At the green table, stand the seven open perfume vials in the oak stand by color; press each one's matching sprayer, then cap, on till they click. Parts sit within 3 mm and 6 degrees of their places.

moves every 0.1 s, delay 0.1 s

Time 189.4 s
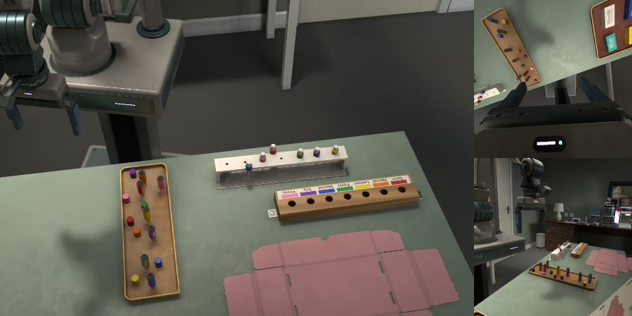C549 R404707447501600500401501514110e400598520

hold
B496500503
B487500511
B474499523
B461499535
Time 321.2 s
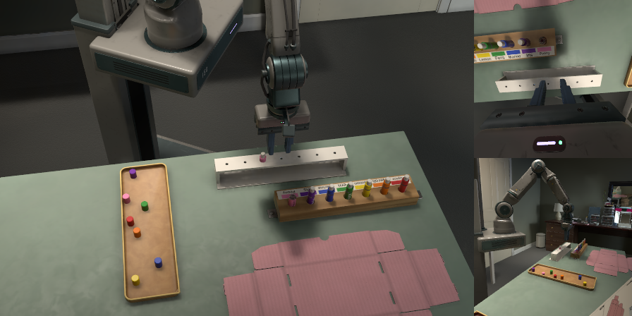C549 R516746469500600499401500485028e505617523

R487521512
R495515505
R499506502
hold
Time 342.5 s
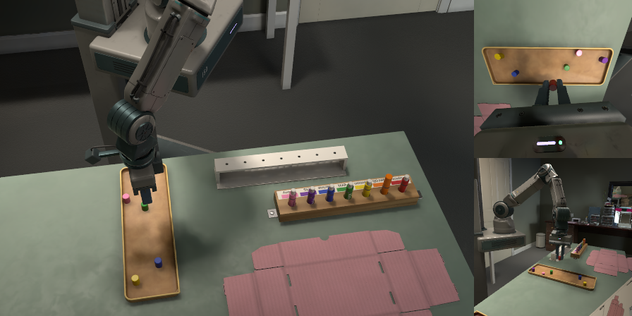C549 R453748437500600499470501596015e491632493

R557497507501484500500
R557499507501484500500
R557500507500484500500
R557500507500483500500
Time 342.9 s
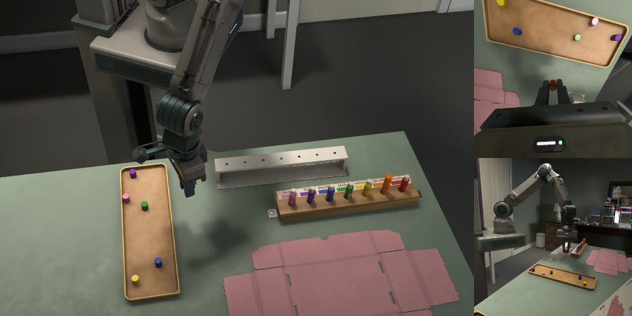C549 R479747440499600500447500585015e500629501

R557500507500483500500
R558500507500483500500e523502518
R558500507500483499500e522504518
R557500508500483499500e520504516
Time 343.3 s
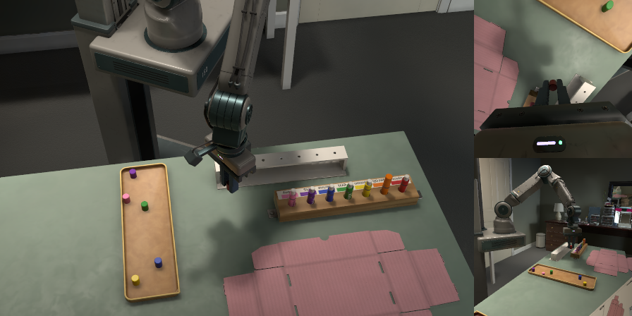C549 R499747443499600500431500572015e509630508

R556500507500483499500
R557500507500483500500
R558500507500483500500
R558500507500483500500
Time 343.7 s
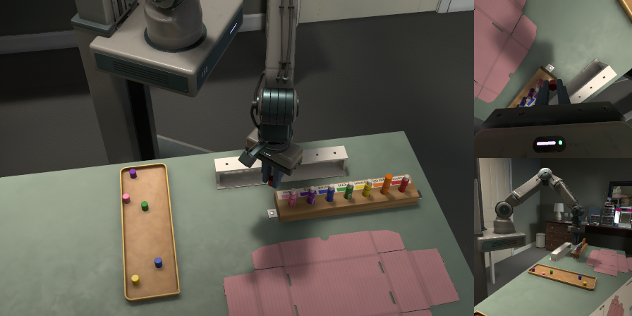C549 R525747446500600500414500551015e517633514

R557500507500483499500
R556500507500483499500
R557500507499483499500
R557500507499483500500
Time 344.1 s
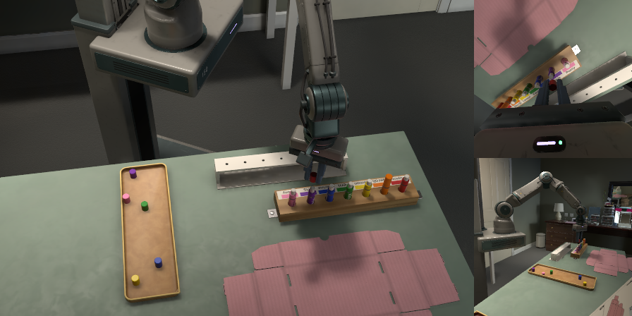C549 R545747448500600500405500532015e523637517

R558500508500483500500
R557500507500483500500
R557500507500484499500
R556500507500484499500
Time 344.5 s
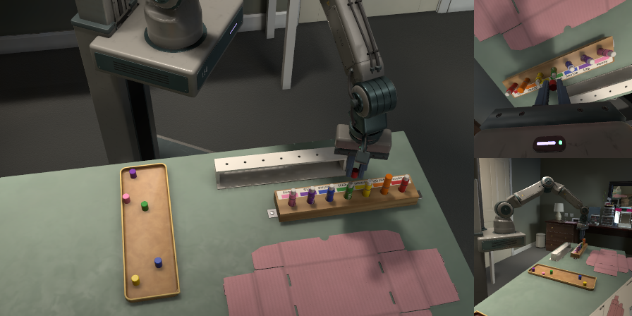C549 R571747452500600500400500507015e530645518

R557501508500485499500
R555502507500485500500
R546505506500488500500
R534508504500491500500
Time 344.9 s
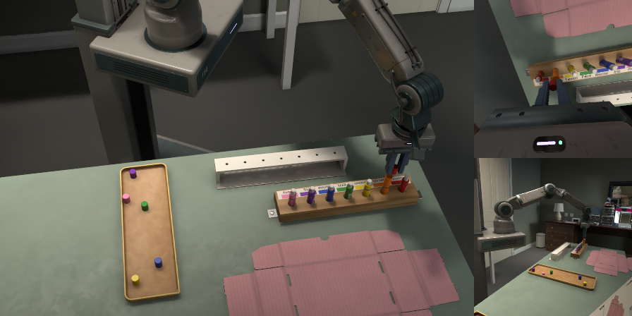C549 R590749455500600500401500489015e536658517

R518506502
R507502500500498499500
hold
R499500500
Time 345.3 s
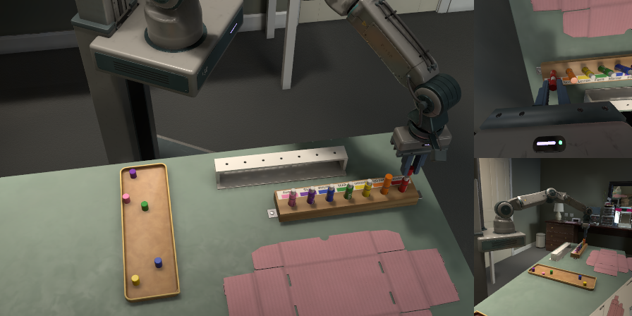C549 R595750455501600500401501485015e537662515

hold
hold
hold
R500502500
R500505500
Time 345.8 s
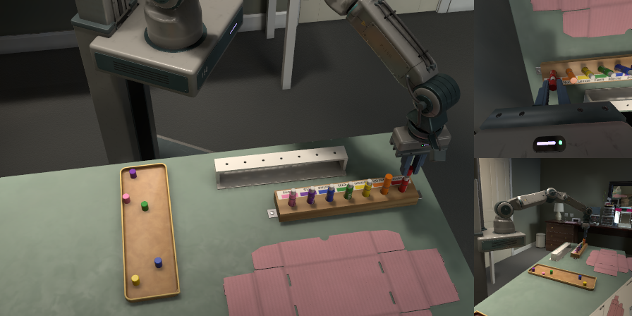C549 R595750455501600500401501485015e537662515

R500508500
R500509500
R499509500
R499508500
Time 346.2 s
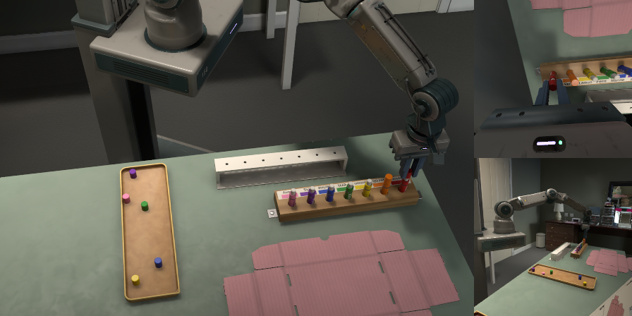C549 R594754455501600500401501485015e537664515

R499506500
R499505500
hold
hold
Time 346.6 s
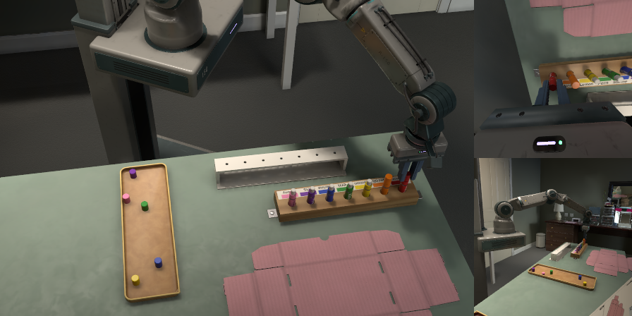C549 R594755455501600500401501485015e537665515

hold
R499508501e504506503
R499514501e504509503
R498517502e504509501
R498520501e502508499
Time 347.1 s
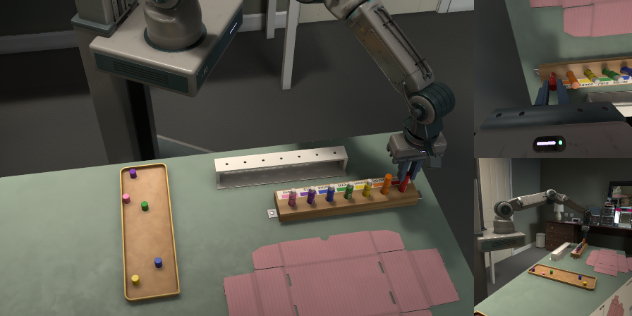C549 R594756455502600499401501485015e538665516

hold
R498515501
R499506500
R501499499
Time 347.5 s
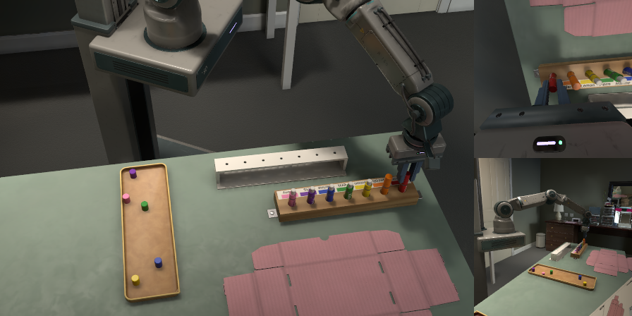C549 R594757455502600499401502485015e538666516

R501498499
hold
R500499500
hold
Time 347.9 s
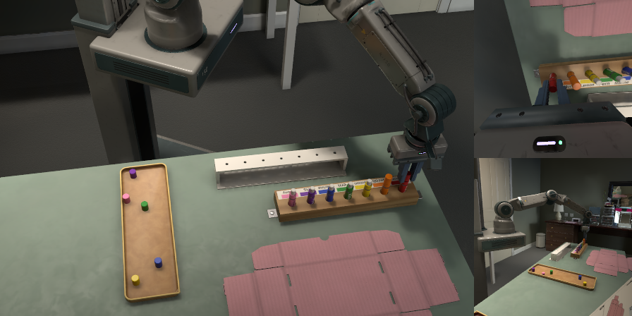C549 R594756455501600500401501485015e538666516

hold
R499500500500500500510
R499500500500500500509
R500500500
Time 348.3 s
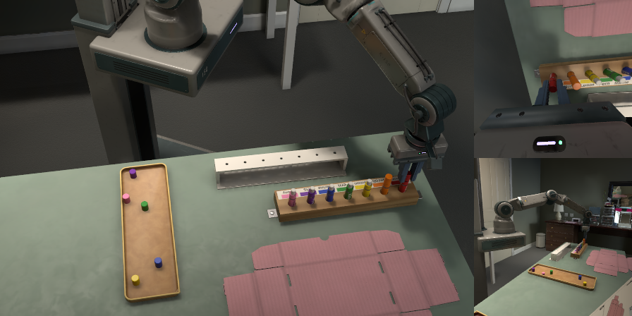C549 R594756455501600500401501485025e538666515

hold
R500498500
R500492500
R500487500
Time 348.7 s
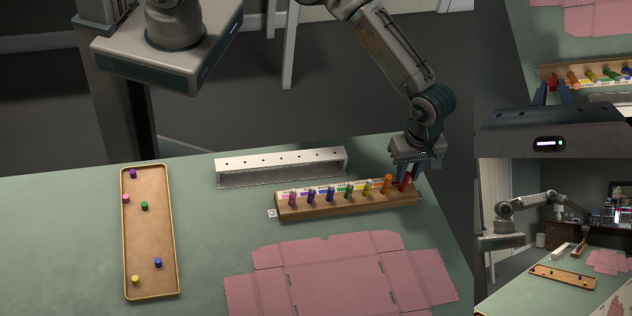C549 R595755455501600500401501485024e538665516

R500484500
R500487500
R500492500
hold
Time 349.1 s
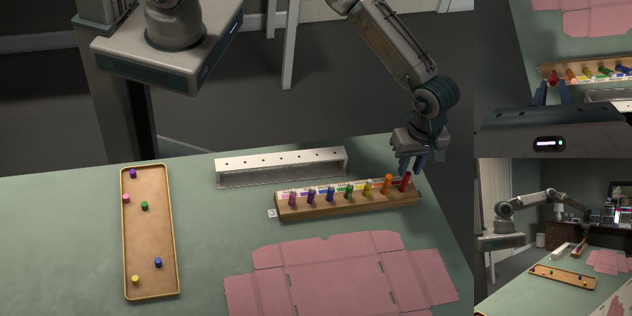C549 R595750455501600500401501485024e537663516

hold
R500500500500500500476
hold
hold
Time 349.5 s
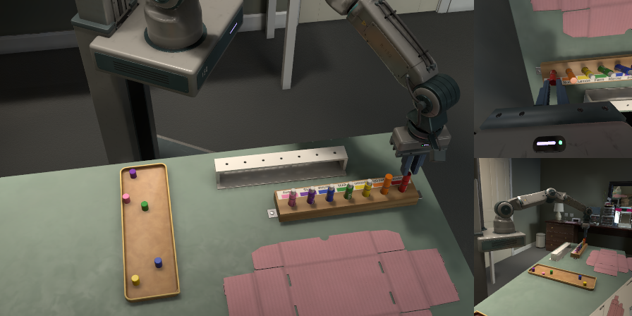C549 R595750455501600500401501485000e537663516

hold
R500501500
R500504500
R500508500
R498515501
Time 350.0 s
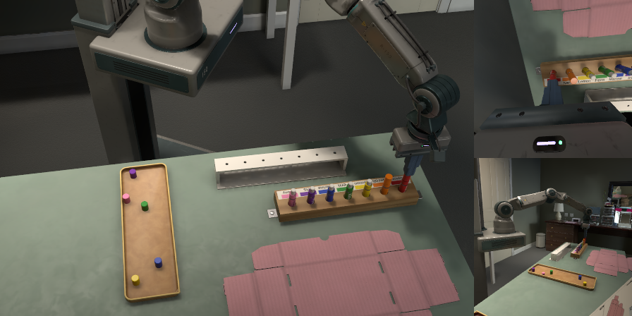C549 R595752455501600500401501485000e537663516

R497518502
R496522503
R497524502
hold
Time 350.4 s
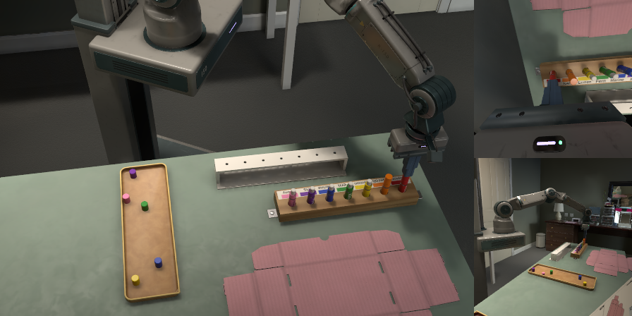C549 R594752455502600499401502484000e537662516

R499518501
R501505500
R502495498
R501494498
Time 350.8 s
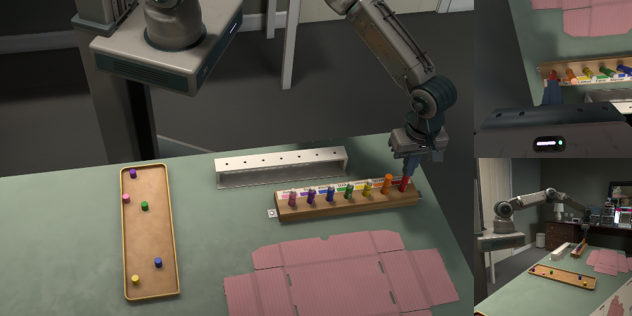C549 R595752455501600500401501485000e537663516

R500494499
hold
hold
R488496496500503500528
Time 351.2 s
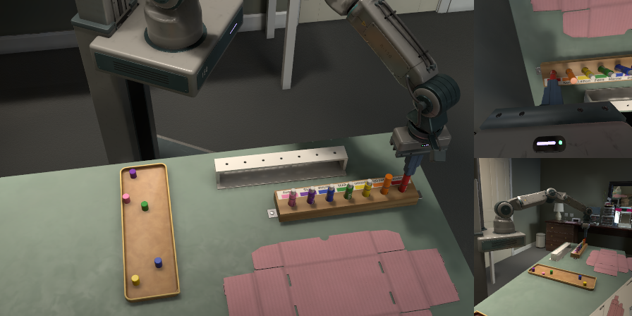C549 R595750455501600500401501485000e537663516

R474492491500506500500
R458491484500510500500
R449495480500513500500
R444499478500515500500
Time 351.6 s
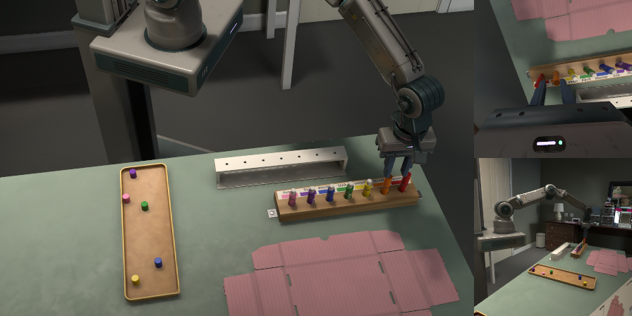C549 R580748449501600500400501497028e533653515

R443499478500515500500
R443500479500515501500e486485492
R443500478500515501500
R444500479500515500500
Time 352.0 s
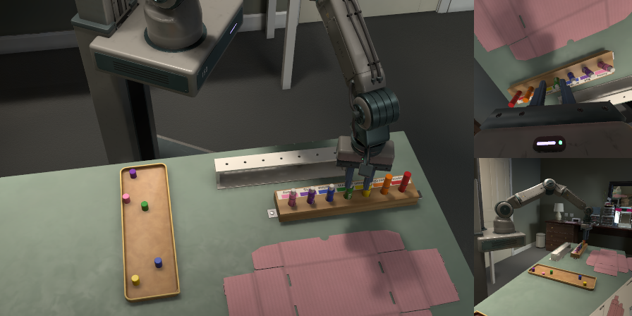C549 R557748441500600500402500518028e526646512

R444500478500515500500
R444500479500516500500
R444500479500516501500
R443500478500516501500
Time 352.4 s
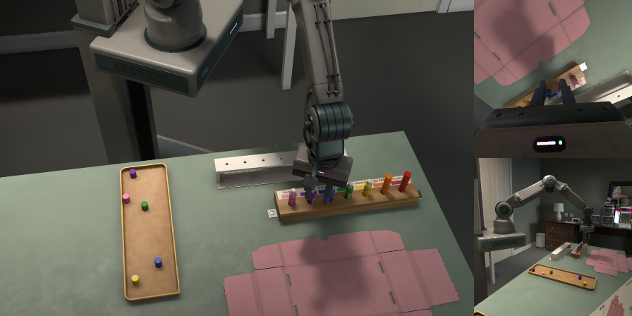C549 R532747431500600499409500542028e519642506

R444500478500515500500
R444500478500515500500
R444500479500515500500
R444500479500516500500
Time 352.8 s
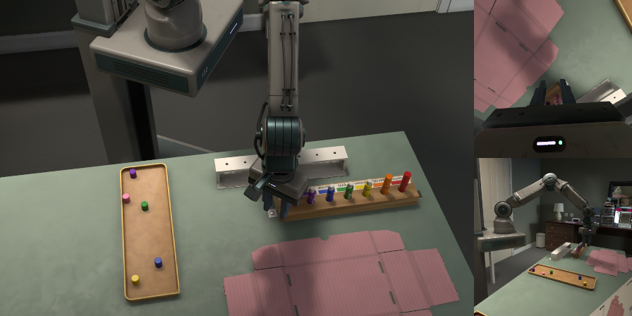C549 R512747423500600499418501558028e511641498

R444501479500516500500e481506480
R443500478500516500500
R443500478500515500500
R443500478500515500500
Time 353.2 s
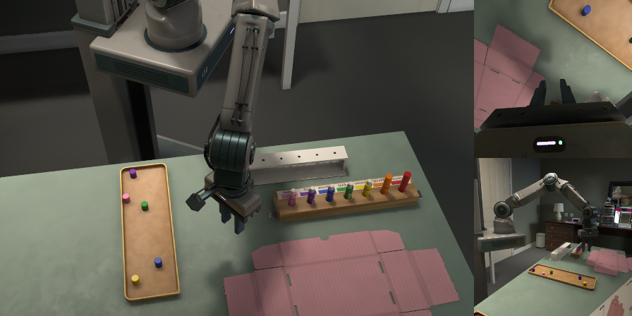C549 R489747415500600499433501574028e502644490

R444500479500515500500
R445500479500515500500
R444501479500515501500
R443505478500515501500
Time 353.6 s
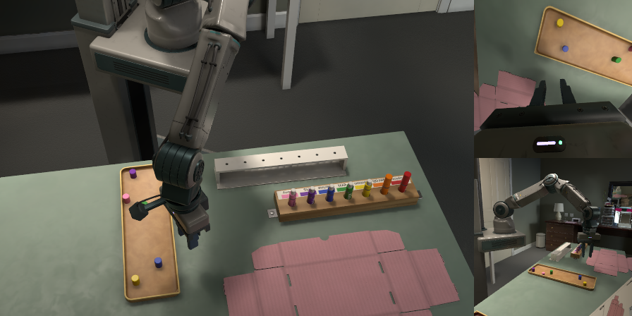C549 R467748406500600500450500587028e491649481

R446511479500514500500
R452524482500512500500
R461534485500510500500
R476539491499506500500
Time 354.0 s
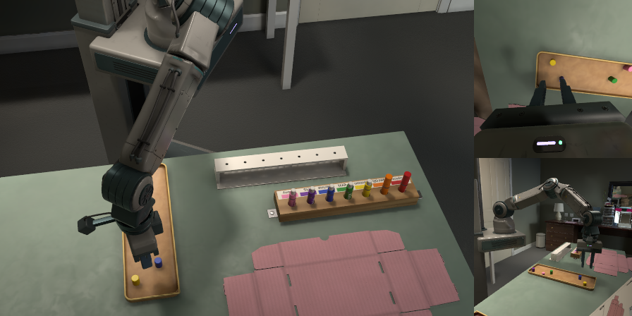C549 R446758398500600500467500594028e479660472

R488534495499503500500
R496520499
hold
R501500500
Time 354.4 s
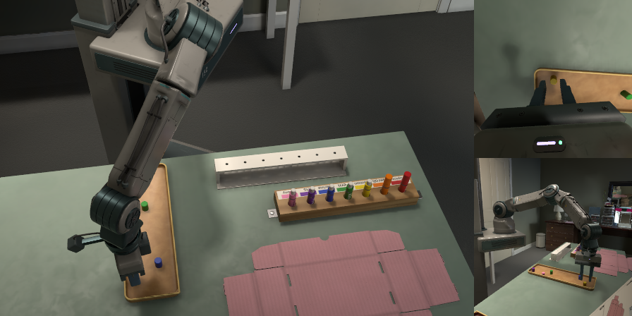C549 R444765398500600500468500595028e476666469

hold
hold
R500500500
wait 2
R500510500
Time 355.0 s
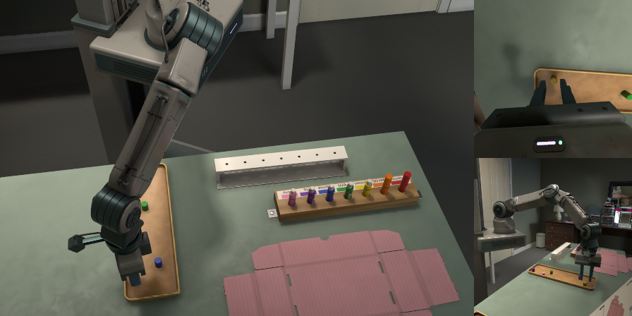C549 R444765398500600500468500595028e476666469

R500519501e503514497
R500520501e502514497
R500512500
hold
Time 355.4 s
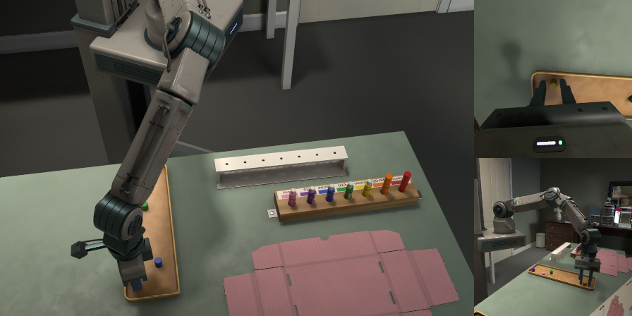C549 R444772398500600500468500595028e476670468

hold
hold
R500500501500500500472
hold
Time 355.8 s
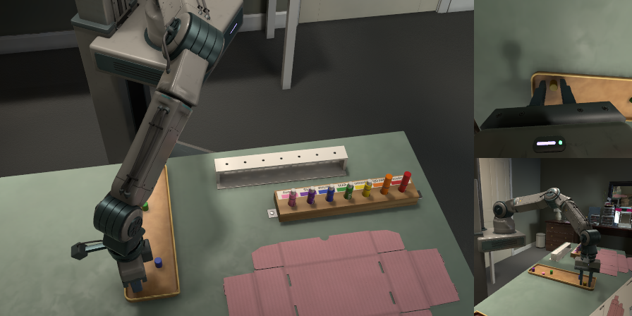C549 R444772398500600500468500595015e476670468

hold
hold
R501493500
R502481500
R507466503500498500500
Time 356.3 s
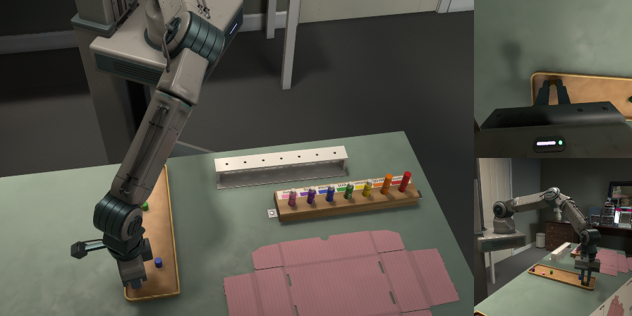C549 R444769398500600499468500595015e477668469

R515455507500495500500
R526455511500492500500
R538463515500489500500
R546477519501486500500
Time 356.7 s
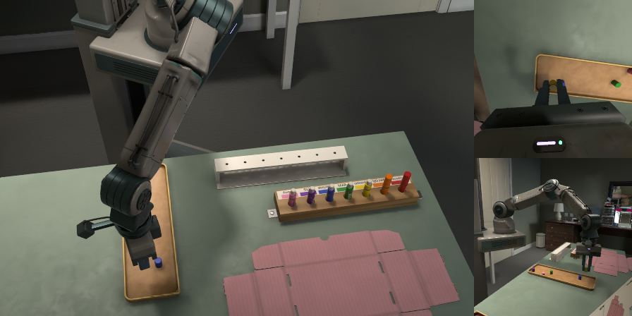C549 R454753402500600499459501591015e483654475

R551487522501485500500
R553495523500484500500
R554499523500483500500e531486522
R554500523500483500500
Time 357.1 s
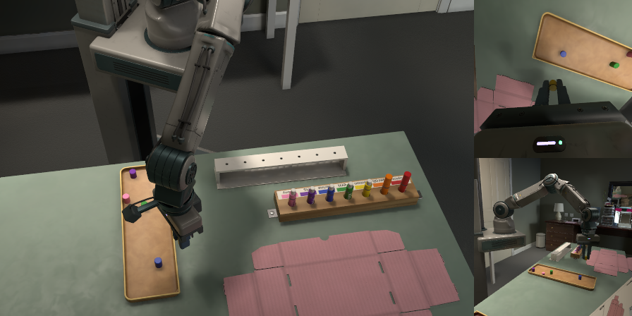C549 R474749410500600499440501580015e495646484

R554500522500483500500
R554500522500483500500
R554500523500483500500
R554500523501483500500
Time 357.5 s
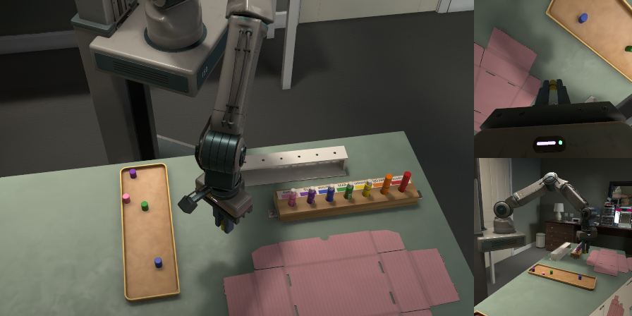C549 R499749421500600499421501561015e505642493

R554500523501482500500
R553499522500482500500
R553500523500482500500
R553500522500483500500
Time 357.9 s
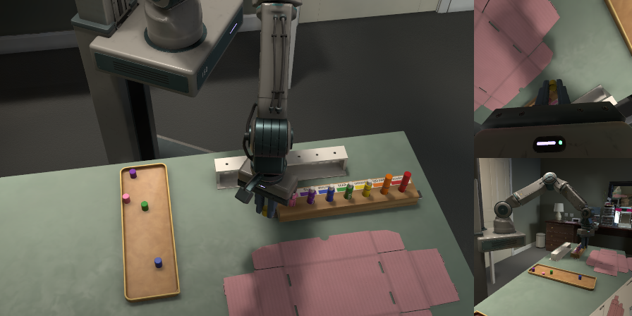C549 R518749428500600499409500542015e513640501

R554500522500483500500
R554500522500483499500
R554499523500483499500
R553500523500483500500
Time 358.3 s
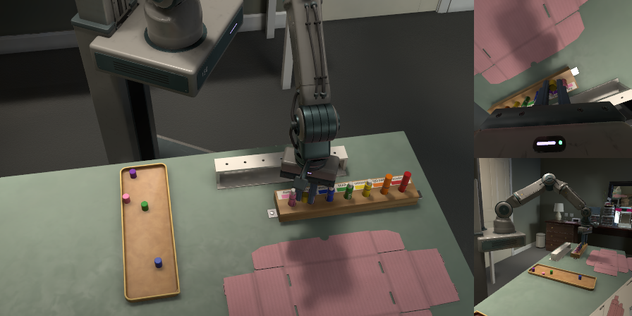C549 R539749437500600500402501520015e520641508

R554500523500483500500e519509517
R554501523500484500500e519511516
R553500522500484499500e518512514
R548501520500486499500e515512511
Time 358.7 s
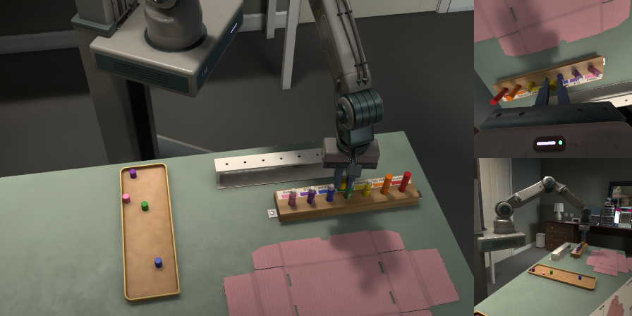C549 R561749447500600500400500497015e527645514

R539502516500488500500
R526502510500492500500
R512501505
hold
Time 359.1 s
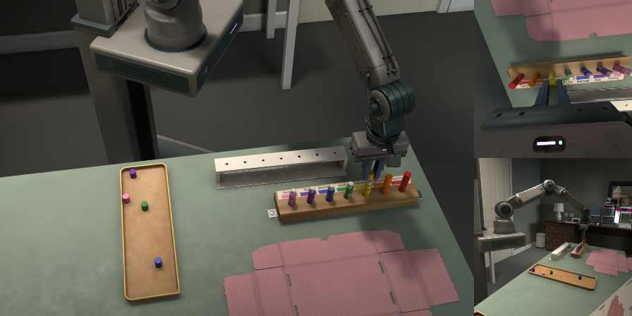C549 R573750451500600500401500485015e531648517

hold
hold
hold
R500502500
R500505499
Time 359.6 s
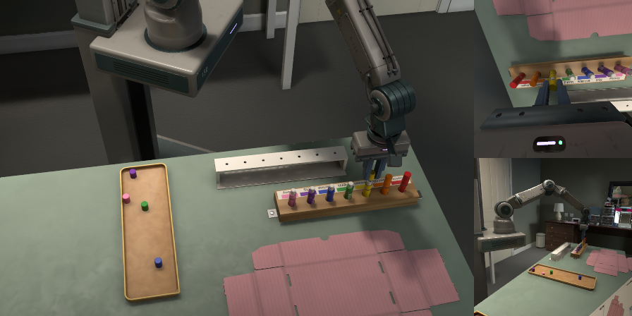C549 R573750451501600500401501485015e531648517

R500508500
R499509500
R499509501
R499508500
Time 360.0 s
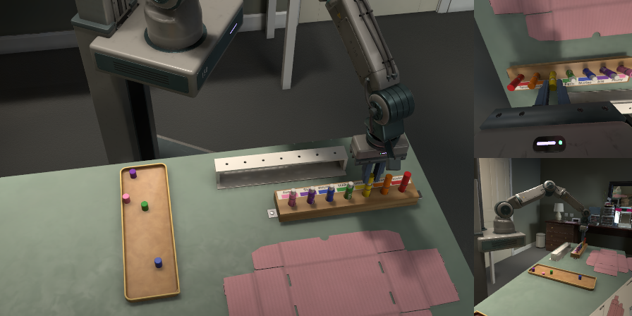C549 R572753451501600500401501485015e531650516

R500506500
R500505501
hold
hold
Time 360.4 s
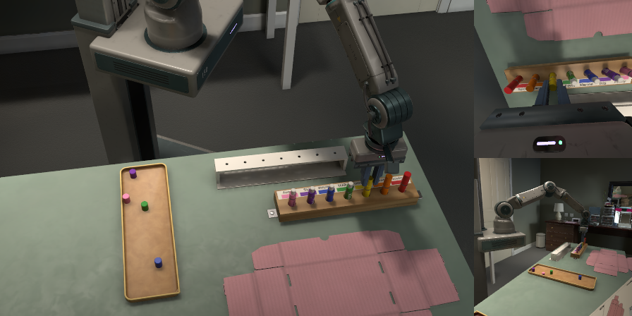C549 R572755451501600500401501485015e532651516

R499502500
hold
hold
R499508501
